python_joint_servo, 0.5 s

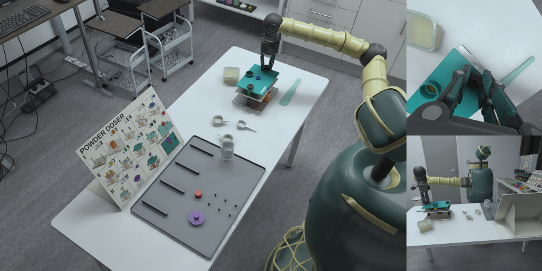R joints 117 74 79 100 -80 -103 89, 666 -534 146, 0 -1 -100, -88 -47 0, 25. Torso joints 386. Base. Camera 160 798 1185, 37 -55 -75, -84 -55 -1
arm.servo_j([2.048, 1.285, 1.375, 1.747, -1.400, -1.806, 1.545])
arm.gripper.move(0.025)
torso.move(0.386)
base.move(0.000, 0.000, 0.000)

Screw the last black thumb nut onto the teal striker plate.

arm.servo_j([2.078, 1.288, 1.337, 1.749, -1.389, -1.787, 2.551])
arm.gripper.move(0.018)
